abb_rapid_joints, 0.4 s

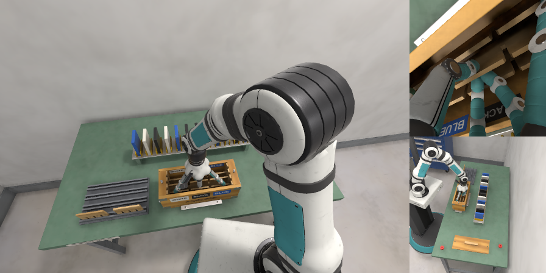R joints -41 22 127 3 36 23, 346 260 90, -9 -4 -100, 96 27 -10, 6, tips 0 -10 147, 100 -33 140, 7 9 147, -7 9 147, -100 -32 140. Torso joints 667. Base. Camera 16 197 826, 61 7 -79, 12 -99 0
MoveAbsJ [-41.1,21.6,127.4,2.9,36.4,23.0], vmax, fine, tool0;
g_MoveTo 5.5;
Set_thumb [0.0,-10.1,147.4];
Set_index [99.7,-32.5,140.1];
Set_middle [6.5,8.8,147.1];
Set_ring [-6.9,8.9,146.8];
Set_little [-99.7,-32.3,140.2];
Set_torso [666.9];
Set_base [0.0,0.0,0.0];

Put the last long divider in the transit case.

g_MoveTo 9.7;
Set_thumb [0.0,-13.4,146.2];
Set_index [100.3,-32.8,139.7];
Set_middle [8.7,10.6,145.9];
Set_ring [-8.7,11.5,145.9];
Set_little [-100.2,-32.5,139.9];
Set_base [-0.1,0.2,0.0];
